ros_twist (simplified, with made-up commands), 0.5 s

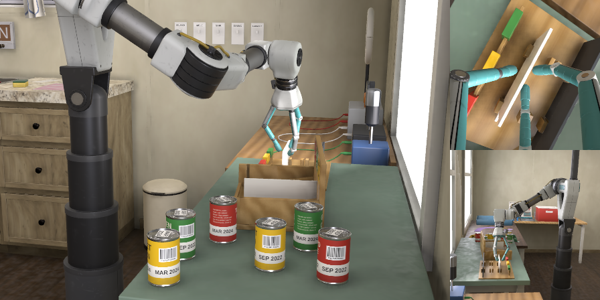R 513 212 73, 1 37 -93, 100 -3 0, 28, tips 0 -21 200, 17 10 199, -17 10 199. Base. Camera 615 -1497 441, -16 96 -21, 99 16 1

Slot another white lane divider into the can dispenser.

twist: {linear: {x: 0.000, y: -0.001, z: -0.001}, angular: {x: 0.00, y: 0.00, z: 0.00}}
gripper: {position: 0.018}
thumb: {thumb_x: 0.000, thumb_y: 0.011, thumb_z: 0.000}
index: {index_x: -0.009, index_y: -0.004, index_z: 0.000}
middle: {middle_x: 0.007, middle_y: -0.007, middle_z: 0.000}
cmd_vel: {linear: {x: 0.000, y: 0.000}, angular: {z: 0.000}}
